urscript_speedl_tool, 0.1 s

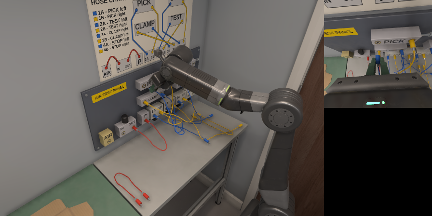R -36 478 835, -45 79 41, 69 1 73, 13. Base. Camera 804, 0 57 82, 100 0 0

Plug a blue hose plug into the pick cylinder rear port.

speedl(in_tool([0.049, 0.002, 0.052, 0.00, 0.00, 0.00]), a=5)
rq_move(255)
set_base([0.000, 0.000, 0.00])
